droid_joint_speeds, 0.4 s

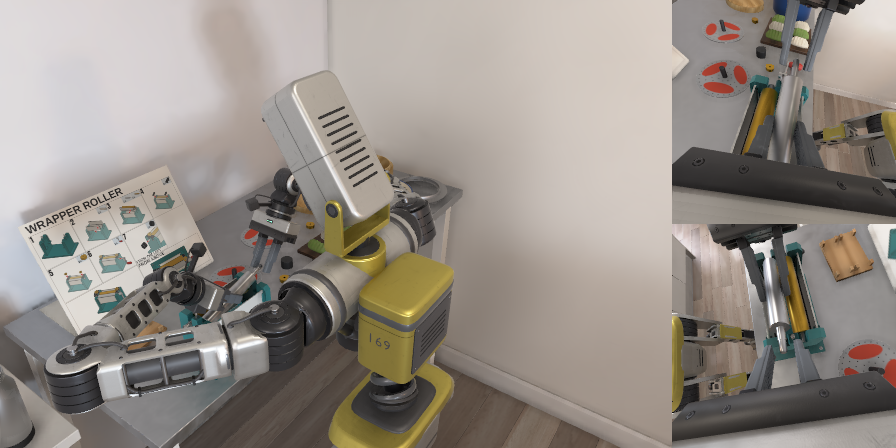R joints 69 47 -60 124 -84 77 -16, 353 -58 1020, 0 56 -83, 100 0 -1, 28. L joints 92 58 -100 125 -63 37 -40, 353 47 996, 0 -79 -62, -100 0 0, 29. Torso joints 410. Base. Camera -452 732 1794, 51 -69 -51, -81 -59 -1

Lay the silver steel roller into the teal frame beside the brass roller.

[-0.01, 0.01, 0.00, 0.00, 0.00, 0.00, -0.01, 1.00, 0.02, -0.02, -0.01, 0.00, -0.03, 0.00, 0.05, 0.83, 0.000, 0.000, 0.000, 0.000]
